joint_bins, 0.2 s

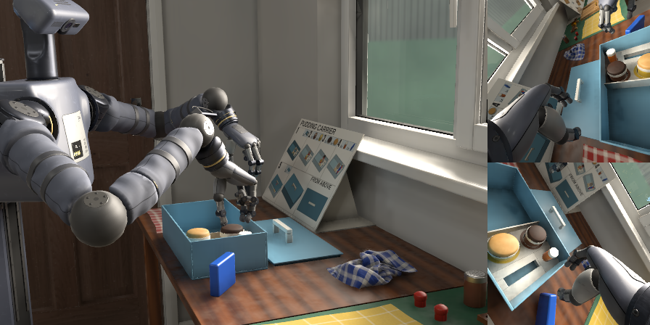R joints 59 41 -55 117 58 -83 16, 503 -115 137, 2 -14 -99, 71 70 -8, 46, tips 15 17 125, 23 77 126, 7 78 125, -10 40 66, -21 40 59. L joints 55 61 -45 119 72 -73 15, 500 220 168, 0 0 -100, -82 57 0, 53, tips 15 -13 124, 24 -80 125, 6 -81 126, -10 -40 66, -21 -39 60. Torso joints 614. Base. Camera 614 -1390 508, -7 98 -19, 100 6 -3

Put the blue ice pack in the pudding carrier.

125 131 129 137 113 119 158 122 128 128 128 128 128 128 128 128 128 128 128 128 128 128 128 128 128 128 128 128 128 128 140 128 128 128 128 128 128 128 128 128 128 128 128 128 128 128 128 128 128 128
